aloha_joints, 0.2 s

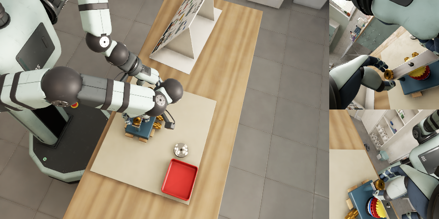R joints 119 -12 13 59 -43 -100 -136, 473 -58 131, -1 0 -100, -93 -36 1, 36, tips 13 15 105, 20 64 105, 5 64 106, -8 34 55. L joints 144 -3 43 120 49 0 37, 469 68 130, 0 -2 -100, -95 -30 1, 36, tips 12 -15 104, 20 -64 105, 5 -64 105, -9 -34 55. Torso joints 699. Base. Camera 624 -369 936, -9 42 -90, 95 31 5
[2.521, -0.048, 0.752, 2.088, 0.847, 0.003, 0.652, 0.45, 0.012, -0.015, 0.104, 0.020, -0.064, 0.105, 0.005, -0.064, 0.105, -0.009, -0.034, 0.055, 2.075, -0.213, 0.235, 1.023, -0.759, -1.747, -2.380, 0.45, 0.013, 0.015, 0.105, 0.020, 0.064, 0.105, 0.005, 0.064, 0.106, -0.008, 0.034, 0.055, 0.699, 0.000, 0.000, 0.000]

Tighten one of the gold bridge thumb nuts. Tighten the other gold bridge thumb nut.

[2.515, -0.062, 0.754, 2.076, 0.861, -0.014, 0.683, 0.45, 0.012, -0.015, 0.105, 0.020, -0.064, 0.105, 0.005, -0.064, 0.105, -0.009, -0.034, 0.055, 2.076, -0.222, 0.226, 1.022, -0.773, -1.748, -2.388, 0.45, 0.012, 0.015, 0.105, 0.020, 0.064, 0.105, 0.005, 0.064, 0.106, -0.008, 0.034, 0.055, 0.699, 0.000, 0.000, 0.000]
